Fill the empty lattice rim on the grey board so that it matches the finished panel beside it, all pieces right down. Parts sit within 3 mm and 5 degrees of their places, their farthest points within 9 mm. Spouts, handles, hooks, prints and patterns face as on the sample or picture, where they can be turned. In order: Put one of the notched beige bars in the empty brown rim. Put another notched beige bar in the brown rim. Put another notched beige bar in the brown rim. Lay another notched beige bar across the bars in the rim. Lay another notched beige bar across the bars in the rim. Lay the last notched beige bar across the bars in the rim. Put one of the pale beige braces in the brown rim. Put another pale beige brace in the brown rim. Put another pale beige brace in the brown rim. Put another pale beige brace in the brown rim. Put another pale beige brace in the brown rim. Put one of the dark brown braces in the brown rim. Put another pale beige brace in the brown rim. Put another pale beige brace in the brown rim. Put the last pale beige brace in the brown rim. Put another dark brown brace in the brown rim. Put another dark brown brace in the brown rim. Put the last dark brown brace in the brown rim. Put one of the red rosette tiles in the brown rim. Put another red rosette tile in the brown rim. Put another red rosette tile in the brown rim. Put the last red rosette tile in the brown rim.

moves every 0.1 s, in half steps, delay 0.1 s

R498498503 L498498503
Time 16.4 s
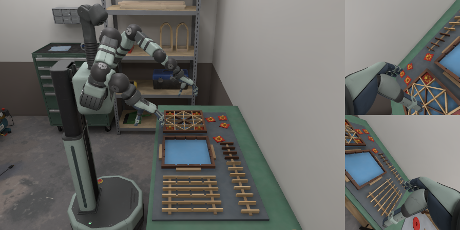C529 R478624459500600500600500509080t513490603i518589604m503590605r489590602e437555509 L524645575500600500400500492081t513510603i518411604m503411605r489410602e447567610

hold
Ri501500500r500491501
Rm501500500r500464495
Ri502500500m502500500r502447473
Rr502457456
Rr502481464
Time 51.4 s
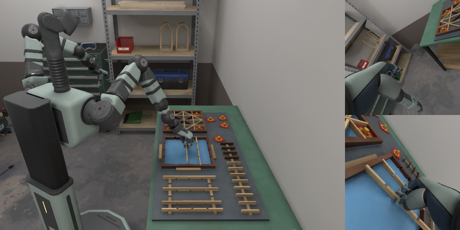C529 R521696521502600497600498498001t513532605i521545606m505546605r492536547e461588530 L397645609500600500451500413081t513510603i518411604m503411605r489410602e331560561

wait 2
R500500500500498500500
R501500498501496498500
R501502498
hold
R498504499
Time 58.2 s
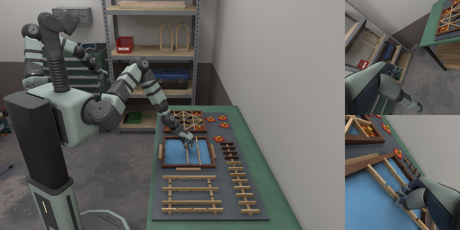C529 R521697521502600496600498501001t513532605i520546606m506546605r492536547e462590530 L397645609500600500451500413081t513510603i518411604m503411605r489410602e331560561

hold
hold
R498496499
R498494499
R498492499
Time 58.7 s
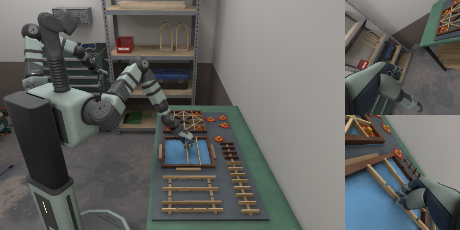C529 R521697521502600496600498501001t513532605i520546606m506546605r492536547e462589530 L397645609500600500451500413081t513510603i518411604m503411605r489410602e331560561

R498492499
hold
R500496500
Rt501515494m499494497
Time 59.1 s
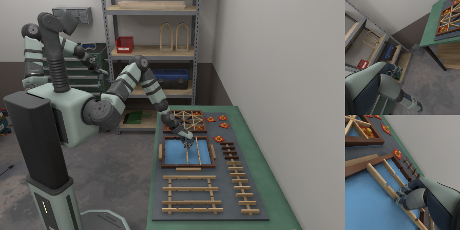C529 R521696521502600496600498501001t513532605i520546606m506546605r492536547e462588530 L397645609500600500451500413081t513510603i518411604m503411605r489410602e331560561

R497498500
R497498500
hold
hold
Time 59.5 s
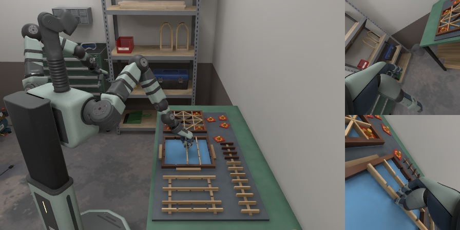C529 R521696521502600496600498501001t513532605i520546606m505546605r492536547e461588530 L397645609500600500451500413081t513510603i518411604m503411605r489410602e331560561

hold
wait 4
R500498497500498500500
R500500497
hold
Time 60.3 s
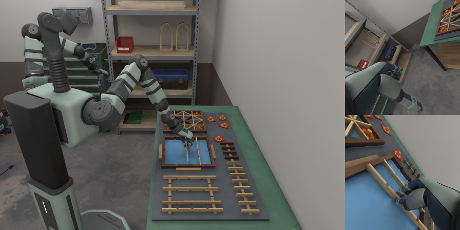C529 R521696521502600496600498502001t513532605i520546606m505546605r492536547e461588529 L397645609500600500451500413081t513510603i518411604m503411605r489410602e331560561

R498502499
R498504499
R500506497
R498506496
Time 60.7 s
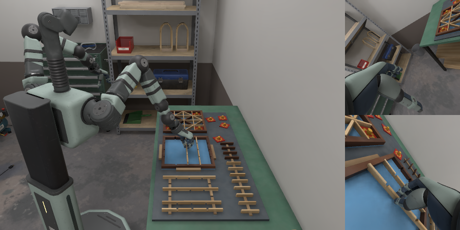C529 R521697521502600496600498502001t513532605i520546606m505546605r492536547e462589530 L397645609500600500451500413081t513510603i518411604m503411605r489410602e331560561

hold
R498500499
hold
hold
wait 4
